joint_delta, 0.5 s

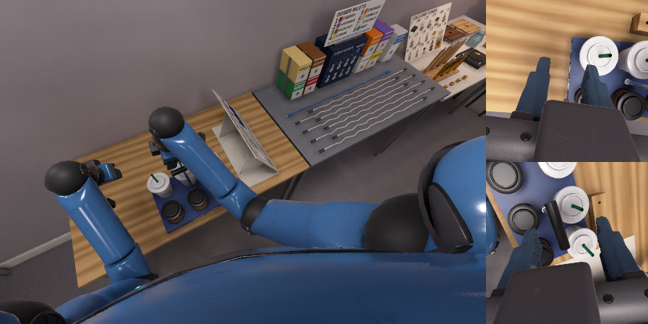R joints -39 27 104 2 -111 -60, 495 130 372, 25 25 -94, 95 14 29, 60. L joints 16 3 130 3 -105 -5, 485 322 340, 47 9 -88, 18 -98 0, 36. Torso joints 841. Base. Head -14 60. Camera 95 -16 950, 48 -12 -87, -25 -97 0

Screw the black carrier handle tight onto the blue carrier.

done
